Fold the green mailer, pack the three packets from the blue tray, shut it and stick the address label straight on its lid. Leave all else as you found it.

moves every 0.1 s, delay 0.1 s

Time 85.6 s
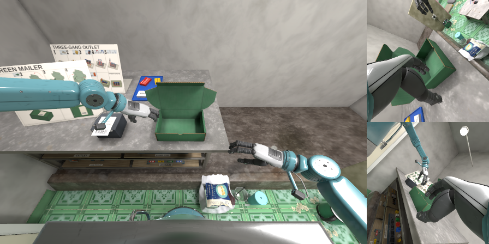C550 R552610303439574529433433532050t515514624i521579626m504580625e614589216 L456603343492594532402498480076t515499624i521408625m504408625e386528285 E500550

L463503524499465498500
L464503525500465498500
L464503525500465499500
L465502524500465498500
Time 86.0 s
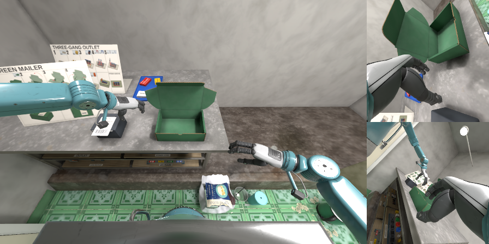C550 R552610303439574529433433532050t515514624i521579626m504580625e614589216 L440604353480595524424500435076t515499624i521408625m504408625e382531281 E500550

L464502525500465498500e504506506
L464502525499465498500e507503509
L464502525499465498500e509503511
L464502524500465499500e513503515
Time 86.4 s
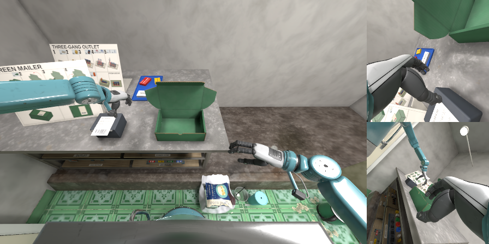C551 R552609303439574529433433531050t515514624i521579626m504580625e614589216 L425604362474596510465501406076t515499624i521408625m504408625e383533282 E500550

L464503524500465499500
L464503525500465498500
L463503525500466498500
L465503523500467499500
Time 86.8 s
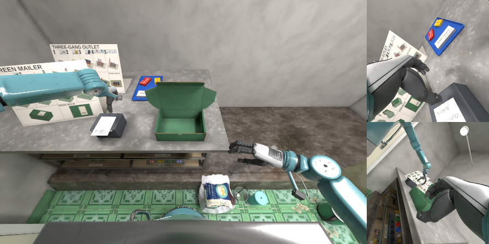C551 R552609303439574529433433532050t515514624i521579626m504580625e614588216 L409605372475597496516500401076t515499624i521408625m504408625e389535289 E500550

L478502515500478500500
L492501506500492500500
hold
hold
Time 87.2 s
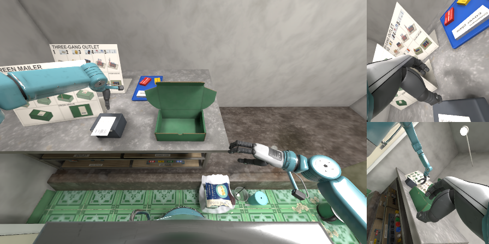C551 R552609303439574529433433532050t515514624i521579626m504580625e614588216 L401606377477597490541500409076t515499624i521408625m504408625e395537295 E500550

hold
L501500500500500500500
hold
R501499499
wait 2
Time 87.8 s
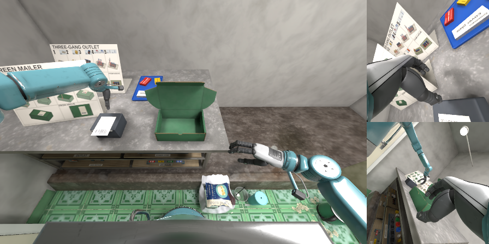C550 R552609303439574529433433532050t515514624i521579626m504580625e614588216 L401606377477597490541500409076t515499624i521408625m504408625e395537295 E500550

hold
B500502497
B502509487
B505520472
B508531457
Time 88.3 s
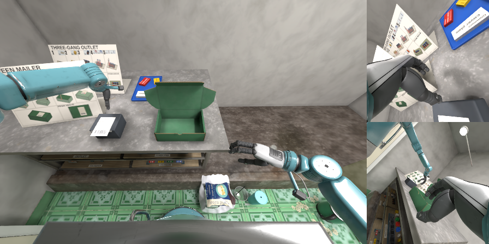C550 R552609303439574529433432531050t515514624i521579626m504580625e613588215 L401606377477597490541500409076t515499624i521408625m504408625e395537296 E500550

B510540445
B512546436
B513550431
B514550430
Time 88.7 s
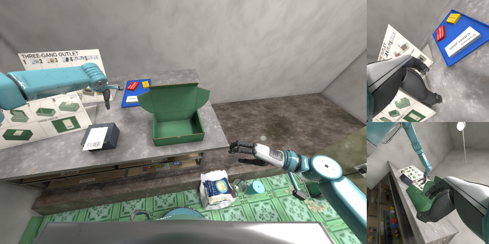C550 R552609303439574529433433531050t515514624i521579626m504580625e614588216 L401606377477597490541500409076t515499624i521408625m504408625e395537295 E500550

B513548433
B512543439
B510536449
B507527462
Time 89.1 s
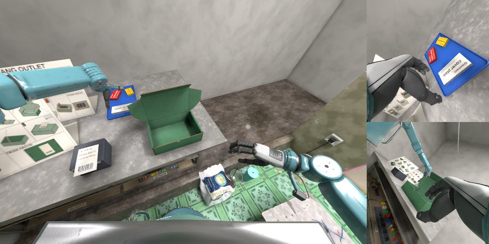C550 R552609303439574529433433532050t515514624i521579626m504580625e614588215 L402606377477597490541500409076t515499624i521408625m504408625e396537295 E500550

B504517476
hold
hold
L501501500t500499500i500501500m500501500 B500500500
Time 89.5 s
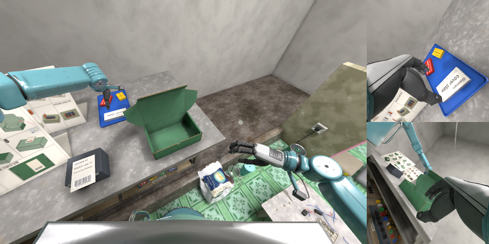C551 R553609303439574529433433532050t515514624i521579626m504580625e614588215 L402606377477597490541500409076t515499624i521408625m504408625e396537295 E500550

L501513502t500497500i500502500
L500526504500501500500t500491500i500506500m500503500
L502532505t500497500i500502500m500501500
L503531505t500501500m500501500
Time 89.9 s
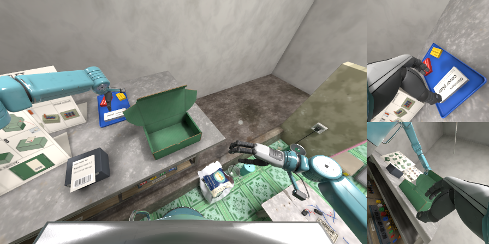C551 R552609303439574529433433532050t515514624i521579626m504580625e614588216 L402611378477597490540500408071t515496624i521410625m504409625e397540296 E500550

L502529504500501500500t500503500
L501527502
L501523501
L500520501
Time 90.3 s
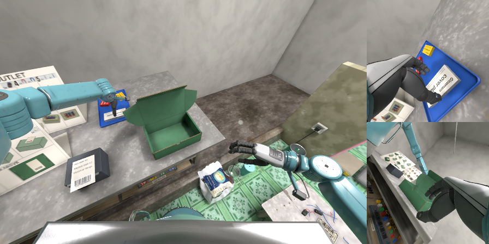C551 R552609303439574529433433532050t515514624i521579626m504580625e614588216 L402624379477597490539499408070t515496624i521411625m504410625e402547298 E500550

L500512501
hold
hold
hold
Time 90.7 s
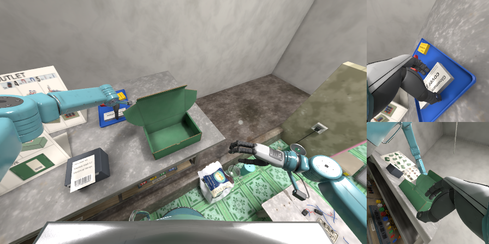C550 R552609303439574529433433532050t515514624i521579626m504580625e614588216 L402629380477597490539500408070t515496624i521411625m504410625e404551298 E500550

hold
L500500499
hold
L500499499
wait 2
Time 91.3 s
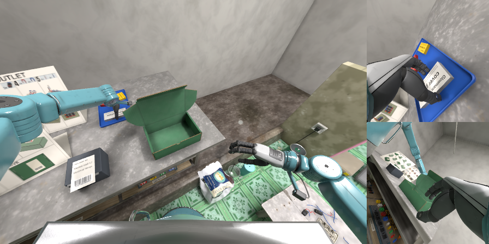C550 R552609303439574529433433532050t515514624i521579626m504580625e614588216 L402629380477597490539500408070t515496624i521411625m504410625e403551298 E500550

hold
Lt500495500i500505500m500505500
hold
Lt500495500i500505500m500505500
Lt500496500i500505500m500505500
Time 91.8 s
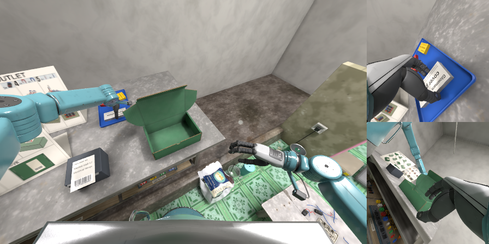C550 R552609303439574529433433532050t515514624i521579626m504580625e614588216 L402629379477597490539500408063t515492624i521415625m504414625e403551298 E500550

Lt500496500i500505500m500505500
Lt500496500i500505500m500505500
Lt500501500i500501500m500505500
Lt500501500m500505500
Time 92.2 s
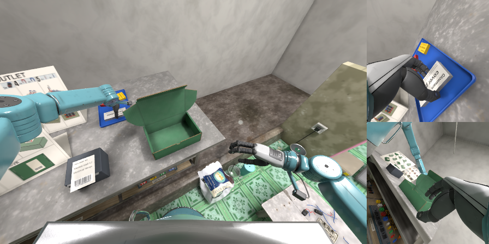C550 R552609303439574529433433532050t515514624i521579626m504580625e614588216 L402629379477597490539500408056t515490624i521419625m504419625e403551298 E500550

Lt500496500i500502500m499500500
Lt500490500i500505500m500500499
Lt500486499i500507499m500501499
Lt500489499
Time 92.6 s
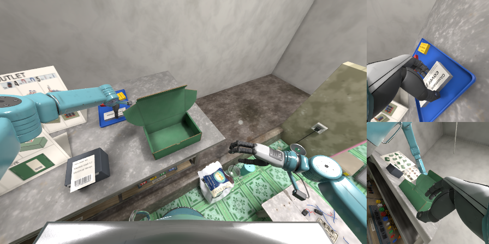C550 R552609303439574529433433532050t515514624i521579626m504580625e614588216 L402629379477597490539500408054t515489625i521420625m504419625e403551298 E500550

Lt501489499i500508499m500504500
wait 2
L500479500e494484499
L500458499e487471496
L500447493500502500500
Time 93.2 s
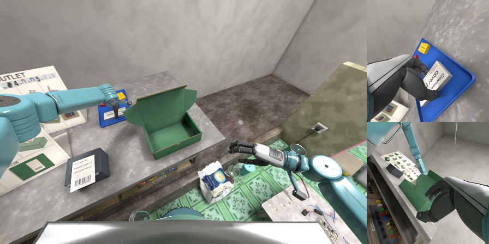C551 R552609303439574528433433532050t515514624i521579626m504580625e614588215 L403626379477597490539500408053t515488624i521420625m504420625e402548298 E500550

L501451483500506500500
L503466466500513500500
L504483448499519500500
L505494437499523500500
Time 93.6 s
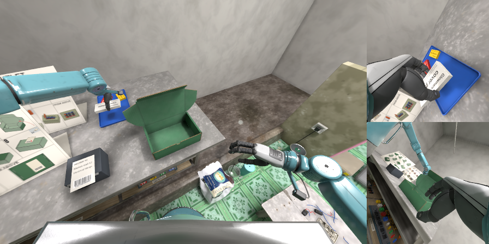C551 R552609303439574528433433532050t515514624i521579626m504580625e614588215 L403607372476597493530501405053t515488624i521420625m504420625e390537290 E500550

L506499435499524500500e460497444
L506501435499524499500e466499441
L506501435499524499500
L506501434499524499500
